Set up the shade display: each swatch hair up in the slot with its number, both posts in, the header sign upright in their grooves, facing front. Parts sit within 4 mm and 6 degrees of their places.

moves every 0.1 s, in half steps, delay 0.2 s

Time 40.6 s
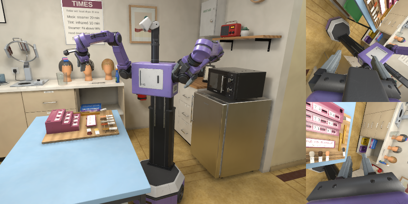C516 R383537567468576556435439545032e427488615 L534542507464572559443432547094e589507550

R538594405502424449500
R539610401498426448500
R543622399496430448500
R543634399494436450500e438582447
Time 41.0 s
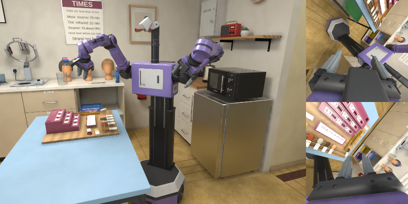C516 R389550553469583546409459512032e419494610 L534542507463572559443432547094e589507550

R541642403493442455500
R540648409493450458500
R537654417492456465500
R534658426492464469500
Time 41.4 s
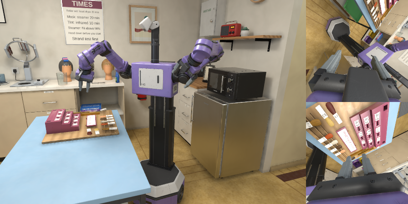C516 R395570538477591536403483483032e411507601 L534542507464572559443433547094e589507550

R531662434493470473500
R524664445496478478500
R519662456496484484500
R513642470
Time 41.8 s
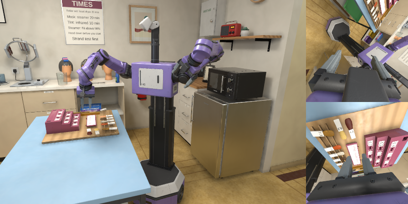C516 R400593527486594530406497466032e409522593 L534542507464572559443433547094e589507550

R508614483
R505574491
hold
hold
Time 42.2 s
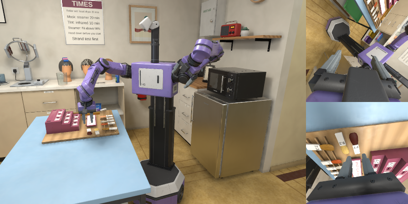C516 R401612524489595529407501462032e410534588 L534542506464572559443432547094e589507550

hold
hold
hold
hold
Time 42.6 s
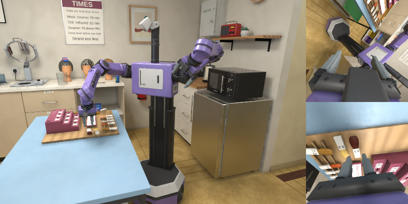C516 R401614523488595529407500462032e411535587 L534542507464572559443432547094e589507550

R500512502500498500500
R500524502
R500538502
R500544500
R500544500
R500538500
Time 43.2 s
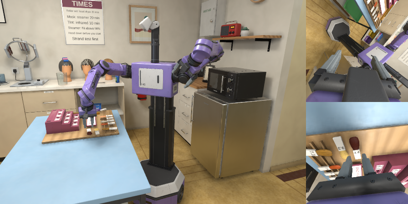C516 R401618524488595529408500462032e411537587 L534542507464572559443432547094e589507550

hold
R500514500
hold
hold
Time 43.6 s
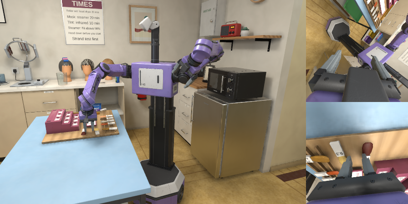C516 R402623524488595529408500462032e411540586 L534541507464572559443432547094e589507550

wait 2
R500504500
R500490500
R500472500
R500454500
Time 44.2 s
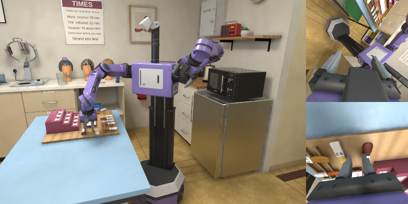C516 R402623524488595528408499462032e411540586 L534541507463572559443432547094e589507550

R500444500
R502456502
hold
hold
